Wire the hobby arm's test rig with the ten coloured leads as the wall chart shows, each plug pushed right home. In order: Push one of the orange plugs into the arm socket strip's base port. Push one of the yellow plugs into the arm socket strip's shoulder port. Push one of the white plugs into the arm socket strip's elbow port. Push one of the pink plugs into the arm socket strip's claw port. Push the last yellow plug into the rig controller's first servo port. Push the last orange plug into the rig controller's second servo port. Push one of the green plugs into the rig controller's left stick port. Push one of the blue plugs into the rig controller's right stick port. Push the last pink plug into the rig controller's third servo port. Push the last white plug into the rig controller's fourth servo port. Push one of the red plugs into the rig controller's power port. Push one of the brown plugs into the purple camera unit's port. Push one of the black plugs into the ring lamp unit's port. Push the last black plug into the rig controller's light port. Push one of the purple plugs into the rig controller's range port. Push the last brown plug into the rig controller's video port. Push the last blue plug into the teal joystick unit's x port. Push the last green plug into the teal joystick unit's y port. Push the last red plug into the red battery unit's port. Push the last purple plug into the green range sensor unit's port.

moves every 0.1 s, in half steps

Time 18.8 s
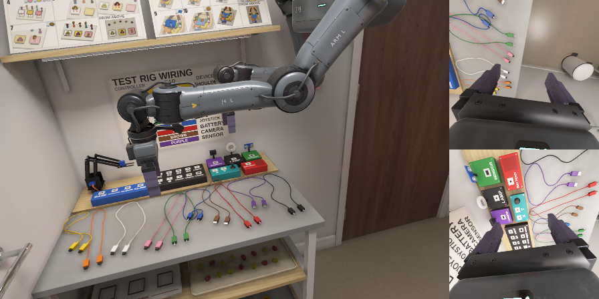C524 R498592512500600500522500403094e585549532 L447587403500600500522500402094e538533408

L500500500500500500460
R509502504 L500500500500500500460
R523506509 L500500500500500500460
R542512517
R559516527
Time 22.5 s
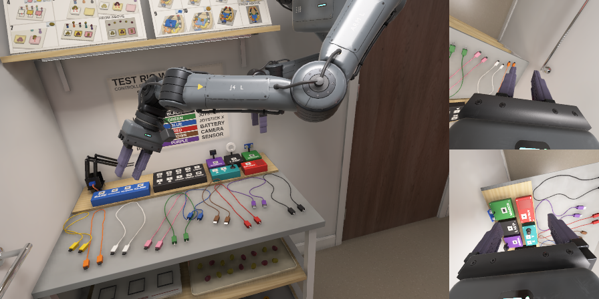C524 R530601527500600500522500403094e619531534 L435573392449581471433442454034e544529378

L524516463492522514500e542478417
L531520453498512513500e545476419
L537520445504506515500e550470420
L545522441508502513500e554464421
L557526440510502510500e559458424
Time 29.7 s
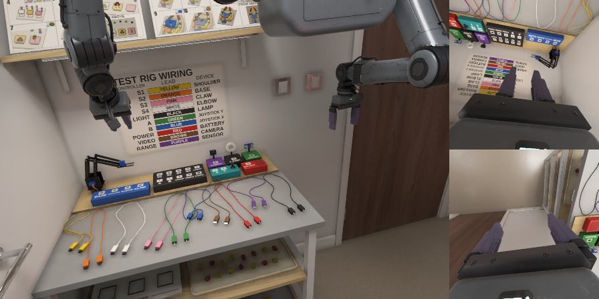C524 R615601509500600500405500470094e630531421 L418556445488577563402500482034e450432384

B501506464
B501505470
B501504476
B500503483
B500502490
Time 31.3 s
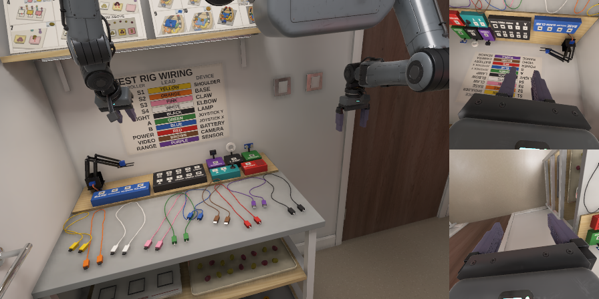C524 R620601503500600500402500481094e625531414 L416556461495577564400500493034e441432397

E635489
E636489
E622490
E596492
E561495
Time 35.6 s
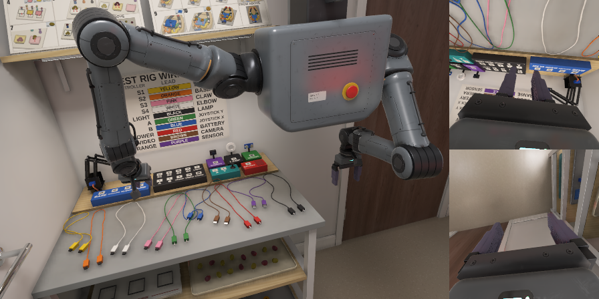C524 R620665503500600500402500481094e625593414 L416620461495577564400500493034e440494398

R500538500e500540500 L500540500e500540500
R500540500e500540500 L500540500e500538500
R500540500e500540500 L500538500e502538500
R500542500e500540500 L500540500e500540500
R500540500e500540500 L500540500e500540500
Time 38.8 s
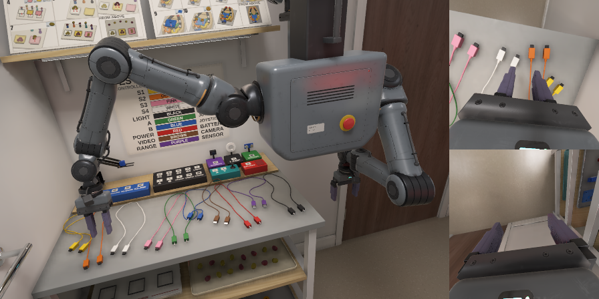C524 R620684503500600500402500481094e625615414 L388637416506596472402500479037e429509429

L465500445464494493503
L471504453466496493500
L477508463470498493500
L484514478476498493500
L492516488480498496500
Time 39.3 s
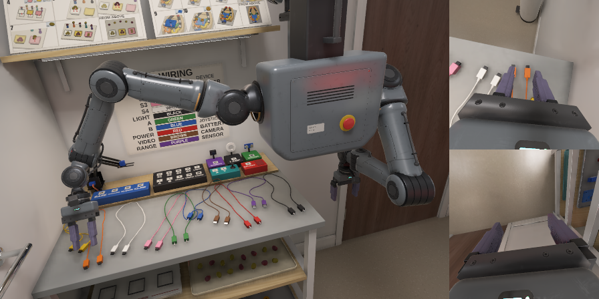C524 R620684503500600500402500481094e625615414 L381639405514583446403501476040e421523438

L498514494486500498500
L500510498492500500500
L500506500496500500500
hold
hold
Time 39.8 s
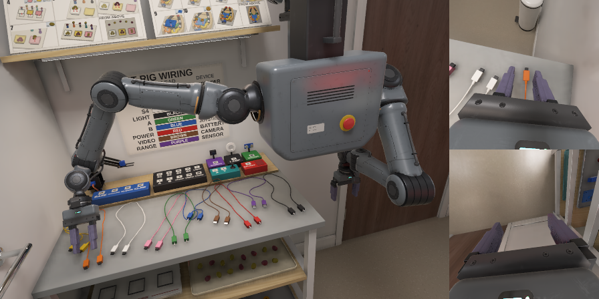C524 R620684503500600500402500481094e625615414 L381641404515579440403500475040e420529440

L492516494500502500486
L486532490
L490542492500502500500
L494542496
L498534498
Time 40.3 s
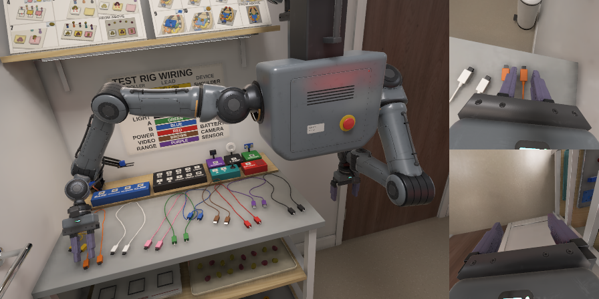C524 R620684503500600500402500481094e625615414 L378649402515579440403500477026e418538438

L500524498
hold
L500506500
L500506500502500500474
hold
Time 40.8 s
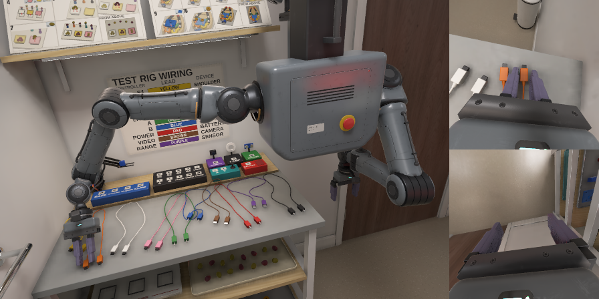C524 R620684503500600500402500481094e625615414 L378652402515579440403500476025e418541438

hold
hold
hold
hold
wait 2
L500494502506502502500
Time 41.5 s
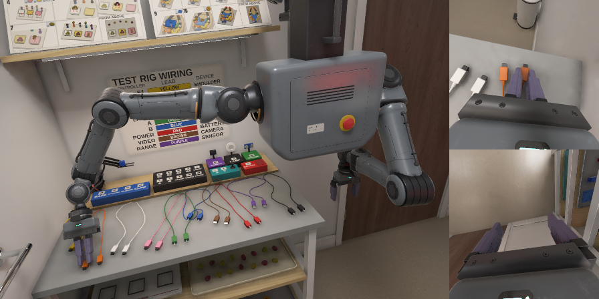C524 R619684503500600500402500481094e625615414 L378652402515579440403500477015e418541438

L500480502514502504500
R500500500 L498458506522500504500
L496446514530498507500
L491446534534498507500
L487454556536500507500
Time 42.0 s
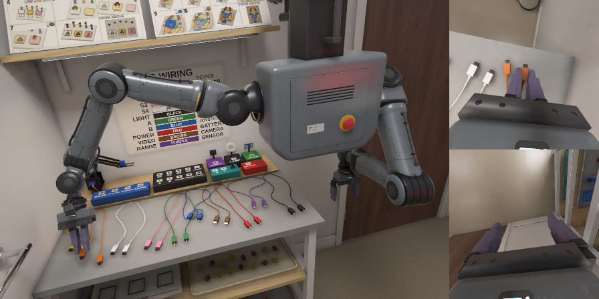C524 R619684503500600500402500481094e624615414 L377641406510591459403500477015e423521435

L482460574536500507500
L480464584536500509500
L478466588536500509500
L478466588536500507500e519476472
L478468588536500507500
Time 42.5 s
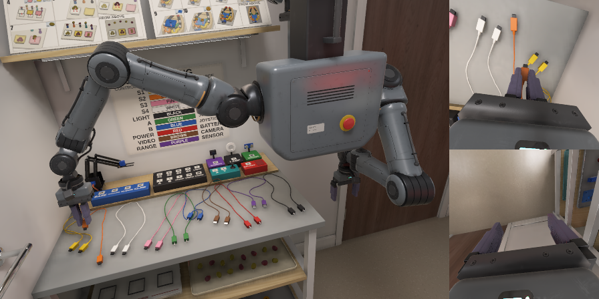C524 R620684503500600500402500481094e625615414 L372631429502600491403500477015e429510427

L478470588536500509500
L478474586536500509500
L478478582536502509500
L478480582536500509500
L480484580536500509500
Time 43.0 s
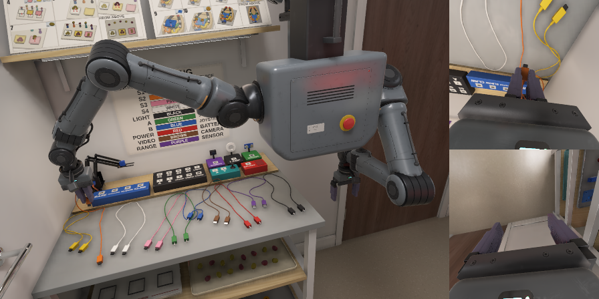C524 R620684503500600500402500481094e625615414 L366624452494597525403500477015e432511417

L480488578536500509500
L482492576536500507500
L482496574536500509500
L482500572536500509500
L482502572536500509500
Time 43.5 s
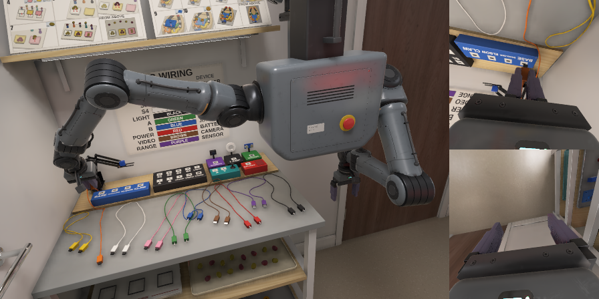C524 R620684503500600500402500481094e625615414 L361622471488584553403500478015e430521409

L482506570536500509500
L485516564534500507500
L487528554528500507500
L491538536518500504500
L496542518510500502500
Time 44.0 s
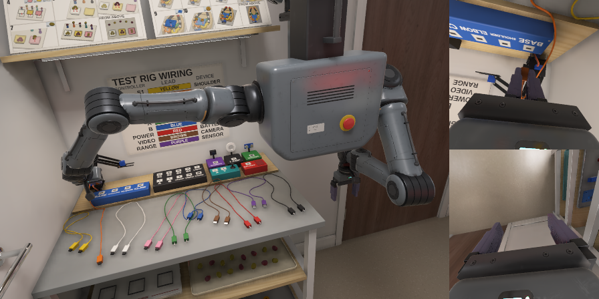C524 R620684503500600500402500481094e625615414 L357627488484564575402500478015e426536410

L498534506504500502500
L498522500
L500512498
hold
hold
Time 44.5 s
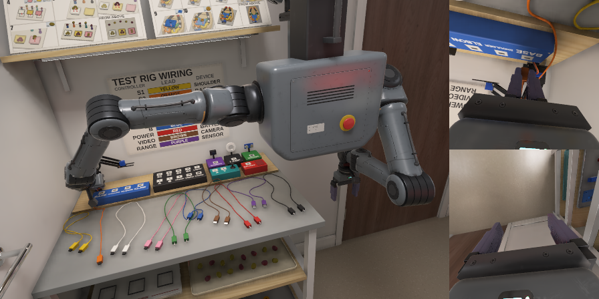C524 R620684503500600500402500481094e625615414 L356633489483562577402500478015e424540412

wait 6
L500502500
L500508500
L500510500
L500510500
L500510500
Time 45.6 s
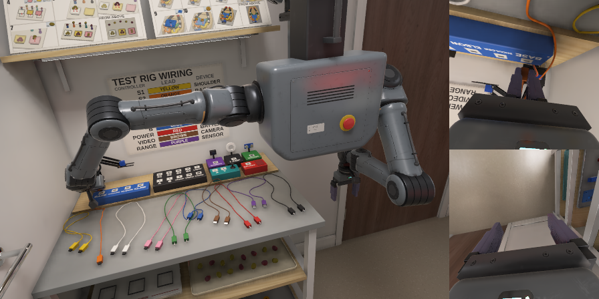C524 R620684503500600500402500481094e625615414 L356635489483562576402500478015e424541413

L500512500
L500512500
L498510500
L500512500
L500514500
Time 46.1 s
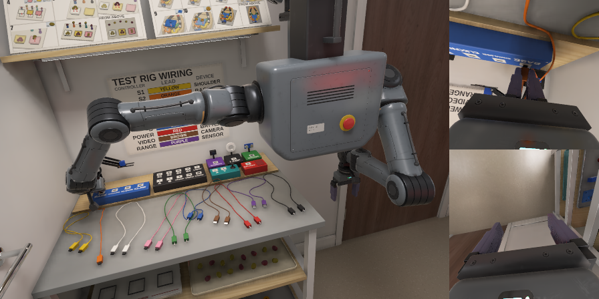C524 R619684503500600500402500481094e625614414 L356637489483561577402500478015e423543414

L502518500
L502522500
hold
L502506502
L502502500
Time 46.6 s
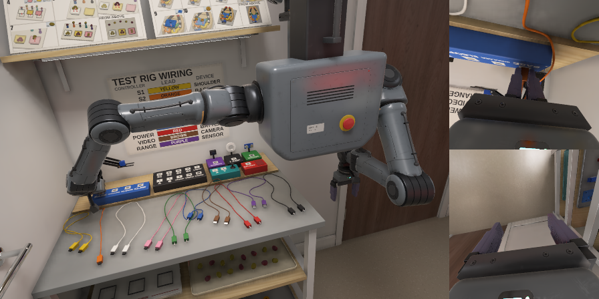C524 R619684503500600500402500481094e625615414 L356639489483561577402500478015e423544415

hold
hold
L502502500500500500513
hold
hold
hold
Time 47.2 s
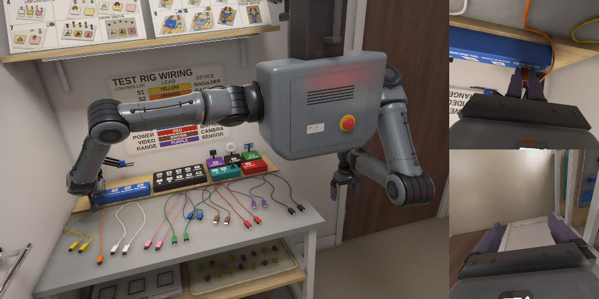C524 R619684503500600500402500481094e625615414 L356639489482562577402500478015e423544415

hold
hold
L500496498
L500482490
L502466480498500500500
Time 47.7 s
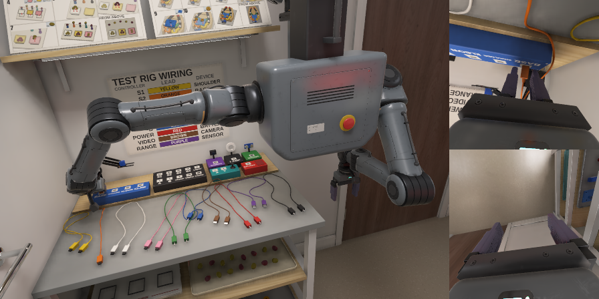C524 R620684503500600500402500481094e625615414 L357637488483562577402500478028e423543414

L505450464492502498500
L507444452484504496503
L505456448476508495500
L503472450470510493500
L501482454466510493500
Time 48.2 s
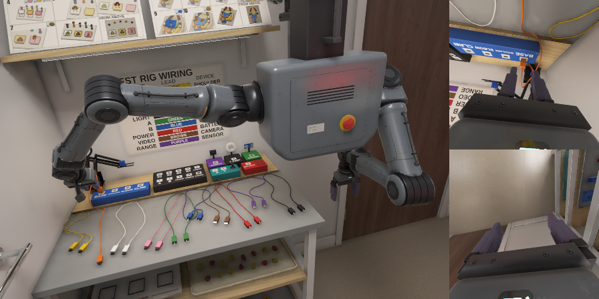C524 R620684503500600500402500481094e625615414 L358626475489577563401500484031e428528409

L501486456466510495500
L501492454466510495500
L501496452464510495503
L501498454464512495500e495466552
L501500454466512497500e495470554
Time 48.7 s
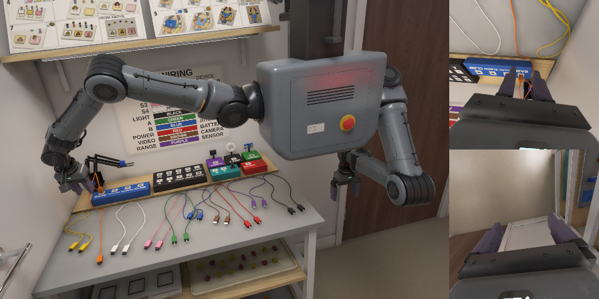C524 R620684503500600500402500481094e625615414 L358624462498593535400500494034e428518419

L501506452466510497500
L503510450466510499500
L501512450466512499500
L501514450464512501503
L501518450464510501500
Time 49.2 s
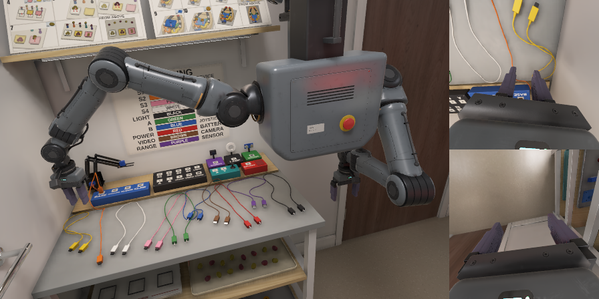C524 R620684503500600500402500481094e625615414 L359627448500600503400500504034e426514433

L501520450466510501500
L501520450466510503500
L501520450466510503500
L503520450466512503500
L503520450466512505500
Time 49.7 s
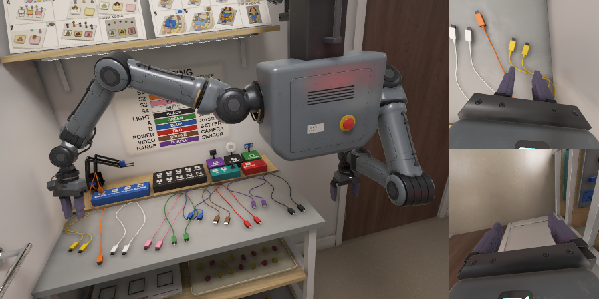C524 R620684503500600500402500481094e625615414 L359632434496596472401500515037e424516446

L501520450466510507500
L501520454468510505503e493526546
L501522460470508505500
L501522470472506507500
L500522482478504506500
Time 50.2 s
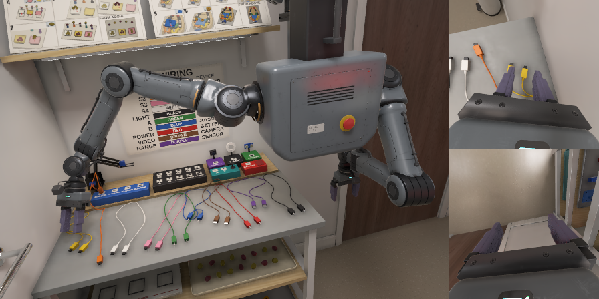C524 R620684503500600500402500481094e625615414 L359638423488583446402500522040e422524457

L500520492484504504500
L500514496488502504500
L500510498492500502500
hold
hold
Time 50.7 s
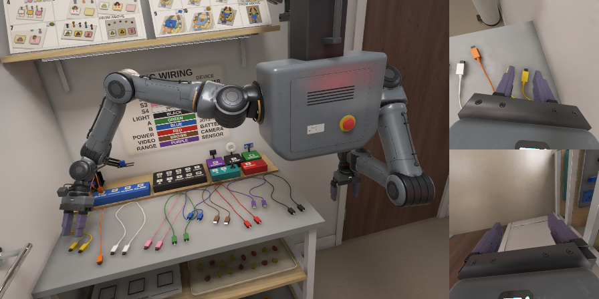C524 R620684503500600500402500481094e625615414 L359641422486579440403500523040e421530460

hold
L496516502500502500486
L492532502
L494540502500502500500
L496540502e490538484
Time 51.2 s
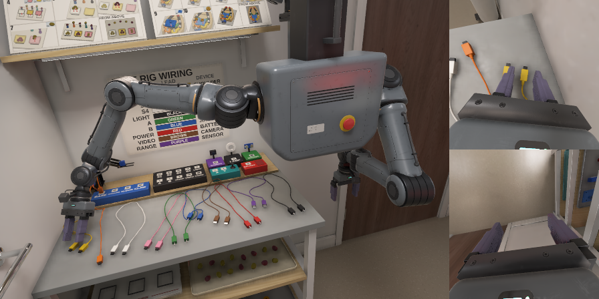C524 R620684503500600500402500481094e625615414 L358647423485579440403500524040e419535460

L498532500e490532478
L500522498e494522484
Le496512492
hold
L500502500500500500474
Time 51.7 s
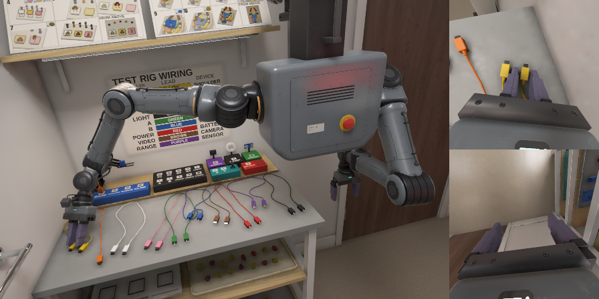C524 R620684503500600500402500481094e625615414 L358652423485579440403500525019e418540457

hold
hold
L502502498
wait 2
L502488500506500498500
L502474500514500496500
